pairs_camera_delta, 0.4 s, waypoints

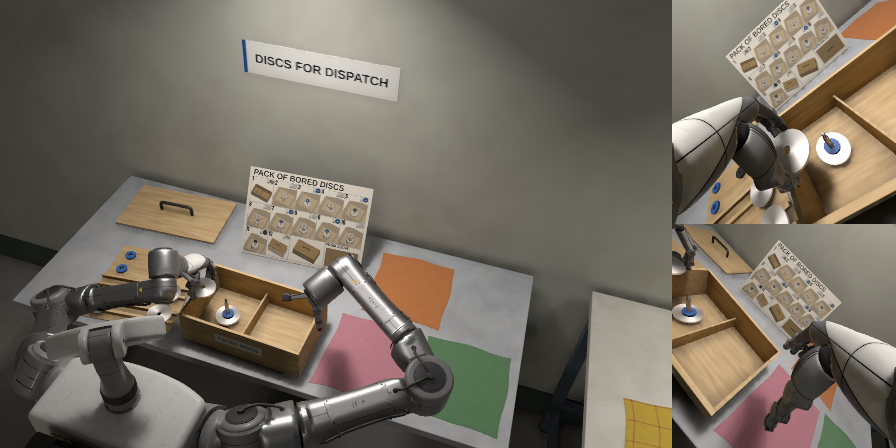R -49 226 1676, -2 73 68, 3 -68 73, 104, tips 9 -10 133, 25 112 135, 6 113 135, -11 113 131. L -393 183 1829, -1 71 70, -40 64 -66, 68, tips 12 -8 134, 26 -93 136, 7 -93 135, -11 -47 60. Base. Camera 1539, 2 -73 -68

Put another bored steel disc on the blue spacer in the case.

R: position x=+1 y=+0 z=+0 | L: position x=+59 y=+14 z=+5 rotation rx=+0.1 ry=+0.2 rz=-0.1 grip=-15 thumb thumb_x=-1 thumb_y=-15 thumb_z=-1 index index_x=-1 index_y=+8 index_z=+0 middle middle_x=+0 middle_y=+8 middle_z=-1 ring ring_x=+0 ring_y=+1 ring_z=+0 | base forward=+0 left=+0 turn_left=+0.0
